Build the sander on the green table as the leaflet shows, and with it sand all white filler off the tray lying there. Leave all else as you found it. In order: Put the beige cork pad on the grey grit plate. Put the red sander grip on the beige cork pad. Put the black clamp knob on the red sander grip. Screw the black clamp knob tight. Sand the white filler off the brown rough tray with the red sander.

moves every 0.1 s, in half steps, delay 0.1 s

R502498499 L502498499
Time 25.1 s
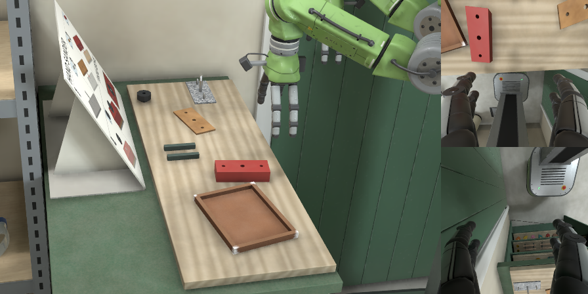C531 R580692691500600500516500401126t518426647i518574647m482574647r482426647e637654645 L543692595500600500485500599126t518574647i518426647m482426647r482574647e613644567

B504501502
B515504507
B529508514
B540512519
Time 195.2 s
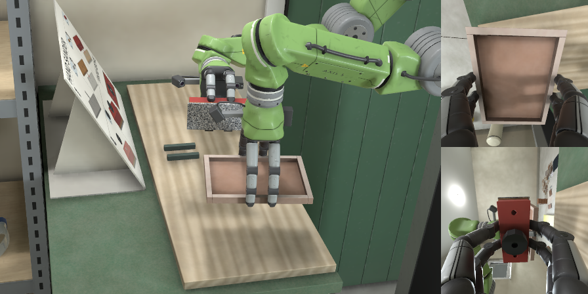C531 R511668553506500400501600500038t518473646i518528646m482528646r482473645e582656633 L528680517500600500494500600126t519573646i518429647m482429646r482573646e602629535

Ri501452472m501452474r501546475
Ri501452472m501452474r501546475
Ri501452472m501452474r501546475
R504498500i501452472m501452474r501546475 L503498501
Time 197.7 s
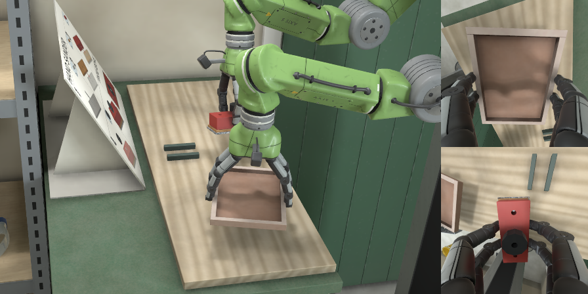C531 R523693592504598481465519592038t518473646i518528646m482528646r482473645e590651632 L527699531500600500400500498126t518573646i518429647m482429646r482573646e603644539

R508548514522496505500i501452472m502452474r502546475 L499534518501444502500
R505548506i501452472m502452474r502546475 L499536513501462502500
R503546503i501452472m502452474r502546475 L502540505500482500500
R503540501i501452472m502452474r502546475 L503538501
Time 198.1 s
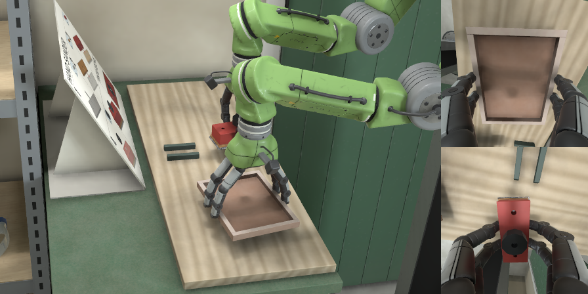C531 R524703596500600500461500592038t518473646i518528646m482528646r482473645e592654631 L526707535500600500409500459126t518573646i518429647m482429646r482573646e603649540

R503526501i501452472m502452474r502546475 L503528501
R504512500i501452472m502452474r502546475 L503516501
R503502501i501452472m502452474r502546475
Ri501452472m502452474r502546475
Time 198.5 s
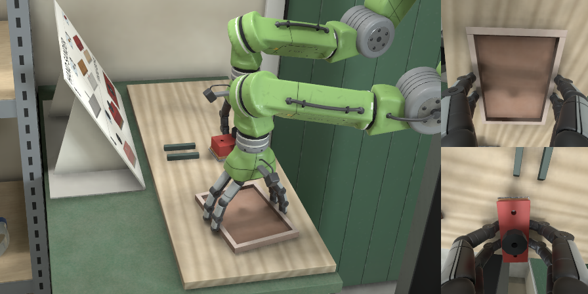C531 R524710596500600500461500592038t518473646i518528646m482528646r482473645e593656632 L526713535501600500410501457126t518573646i518429647m482429646r482573646e603651540

Ri501452472m502452474r502546475
Ri501452472m502452474r502546475
Ri502452472m502452474r502546475
Ri502452472m502452474r502546475
Ri502452472m502452474r502546475 L500498500
R502498499i502452472m502452474r502546475
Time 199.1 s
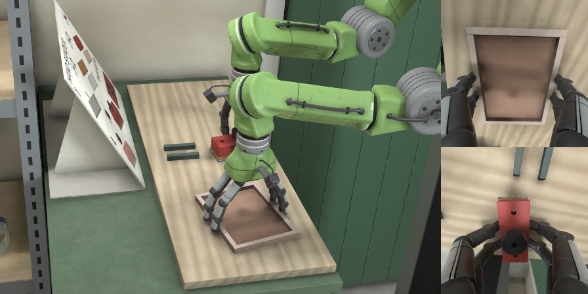C531 R524710596500600500461500592038t518473646i518528646m482528646r482473645e593656632 L526713535500600500409500458126t518573646i518429647m482429646r482573646e603651540

Ri502452472m502452474r502546475
R500496500i502452472m502452474r502546475
Ri502452472m502452474r502546475
Ri502452472m502452474r502546475
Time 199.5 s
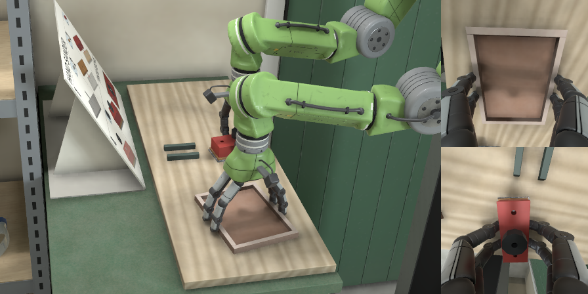C531 R524710596500600500461500592038t518473646i518528646m482528646r482473645e593656632 L526713535500600500409500458126t518573646i518429647m482429646r482573646e603651540

R503500501t500523492i501466485m501466487r501533487 Lt500476505i500546504m500544504r500453505
Rt500506498i500491498m500491498r500509498 Lt500495502i500511503m500510503r500489503
R503498501t500499500i500501500m500501500r500499500 Lt500501500i500499500m500499500r500501500
Rt500499500i500501500m500501500 Lt500501500i500498500m500498500
Rt500499500i500501500m500501500r500499500 Lt500501500i500498500m500498500r500501500
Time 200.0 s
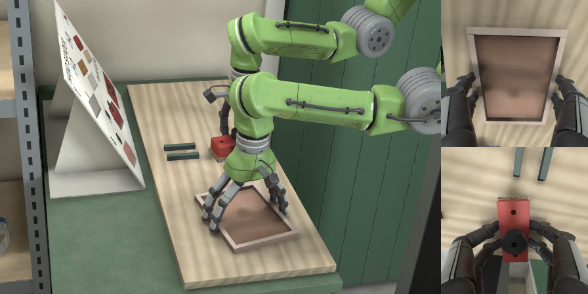C531 R524710596500600500461500592043t518471646i518529646m482530647r482471646e592656632 L526713535500600500409500458126t518576645i518427646m482427646r482576645e603651540

Rt500498500i500501500m500501500r500499500 Lt500501500i500499500m500499500r500501500
Rt500493500i500507500m500507500r500493500 Lt500506497i500495497m500495497r500505497
Rt500488500i500513500m500513500r500488500 Lt500509494i500489493m500490494r500510493
Rt500491500i500510500m500510500r500490500 Lt500509495m500489494r500509495
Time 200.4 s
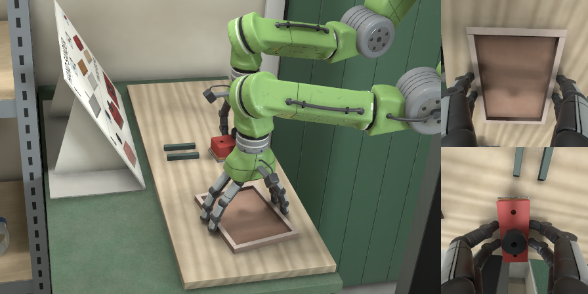C531 R524710596500600500461500592051t518466646i518533646m482534647r482467646e592656632 L526713535500600500409500458126t518580644i518423645m482423645r482579644e603651540

Rm500505500 Lt500505497
Rt500500501 Lm500497498r500502499
Rt500500501r500500501 Lm500499499
Lt500499500
hold
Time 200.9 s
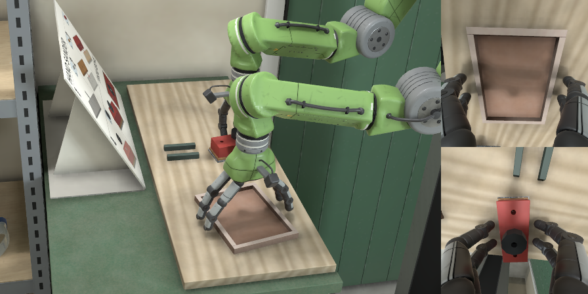C531 R524710596500600500461500592066t518459647i518541646m482541647r482459647e593656632 L526713535500600500409500458126t518586639i518414639m482414639r482586640e603651540

hold
R502498499 L502498499
hold
R503496501
L503498501
L503496501
R502494499 L503490501
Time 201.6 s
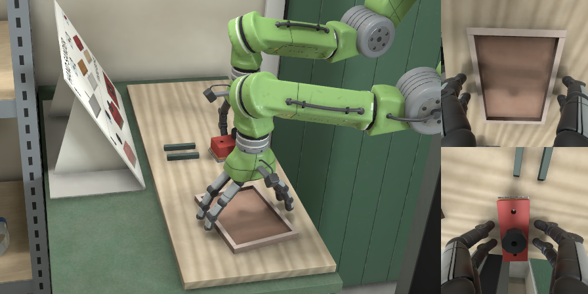C531 R524710596500600500461500592066t518459647i518541646m482541647r482459647e593656632 L526713535500600500409500458126t518586640i518414639m482414639r482586640e603651540

R502476499 L501476502
R502456499 L501456502
R501432502 L502434499
R501416502 L502418499
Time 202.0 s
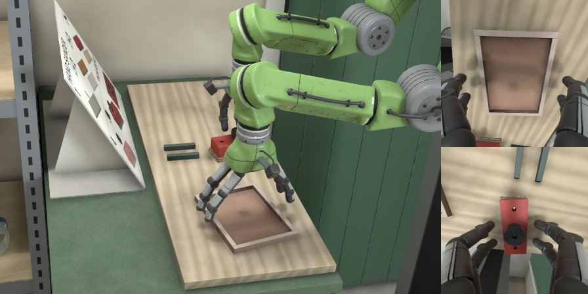C531 R524704596500600500461500592066t518459647i518541646m482541647r482459647e592655632 L526707535500600500409500458126t518586639i518414639m482414639r482586640e603649540

R501410502502500499500e489448494 L503410501500498500500e491484500
R502420499 L503420501
R502452499 L500452500
hold
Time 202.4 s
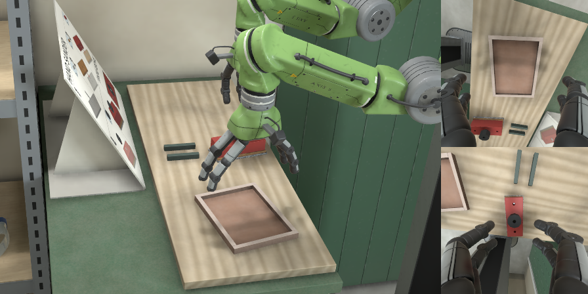C531 R524687596499600500461500592066t518459647i518541646m482541647r482459647e591646631 L526690535499600500410499457126t518586639i518414639m482414639r482586639e602645540

hold
L501498502
hold
hold
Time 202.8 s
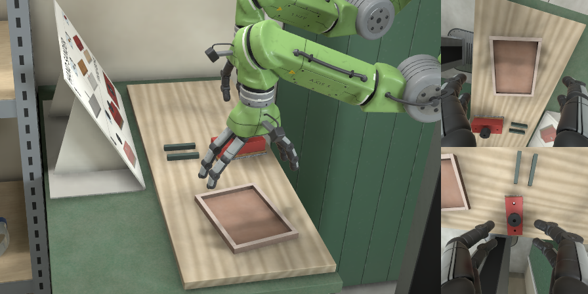C531 R524686596500600500461500592066t518459647i518541646m482541647r482459647e590645630 L526690535500600500410500457126t518586639i518414639m482414639r482586639e601644540

hold
L503498501
hold
hold
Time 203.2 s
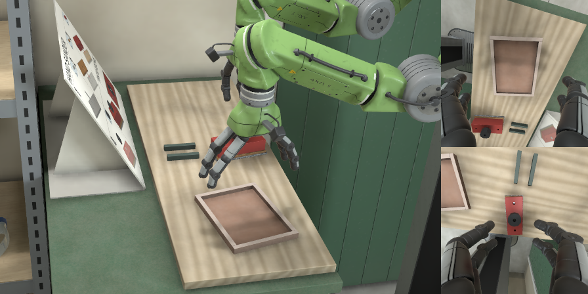C531 R524686596500600500461500592066t518459647i518541646m482541647r482459647e590645630 L526689535500600500410500457126t518586639i518414639m482414639r482586639e601644540

hold
hold
hold
hold
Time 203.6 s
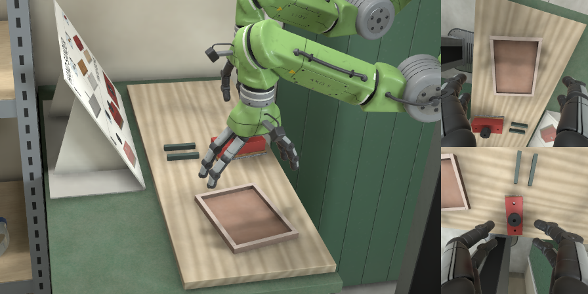C531 R524686596500600500461500592066t518459647i518541646m482541647r482459647e590645630 L526690535500600500410500457126t518586639i518414639m482414639r482586639e601644540

hold
hold
hold
hold
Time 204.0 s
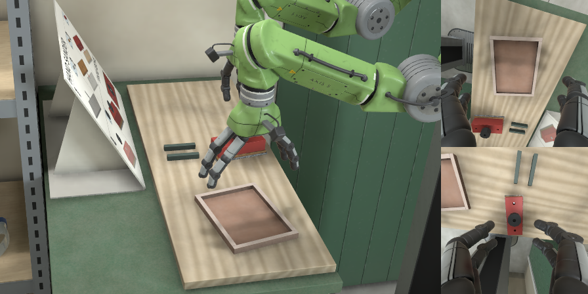C531 R524686596500600500461500592066t518459647i518541646m482541647r482459647e590645630 L526689535500600500410500457126t518586639i518414639m482414639r482586639e601644540

done
